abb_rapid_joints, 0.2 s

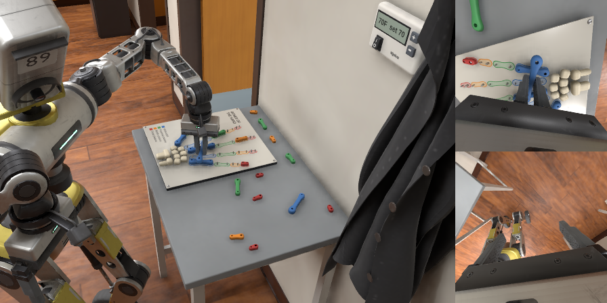R joints 6 113 28 127 -51 101 -135, 265 -305 295, 0 0 -100, 0 -100 0, 110. L joints 103 85 -113 127 -96 81 -40, 320 340 61, 1 0 -100, -99 -13 -1, 11. Torso joints 410. Base. Camera 644 -665 910, -18 76 -63, 97 24 1
T_ROB_R: MoveAbsJ [5.5,112.6,28.0,126.8,-51.2,100.5,-134.7], vmax, fine, tool0;
T_ROB_R: g_MoveTo 110.0;
T_ROB_L: MoveAbsJ [103.0,84.9,-113.4,127.1,-95.6,80.6,-40.2], vmax, fine, tool0;
T_ROB_L: g_MoveTo 11.1;
Set_torso [410.3];
Set_base [0.0,0.0,0.0];

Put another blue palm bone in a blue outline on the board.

T_ROB_L: MoveAbsJ [102.3,94.2,-111.6,126.2,-96.4,82.7,-73.9], vmax, fine, tool0;
T_ROB_L: g_MoveTo 0.1;
Set_base [-0.1,0.0,0.0];
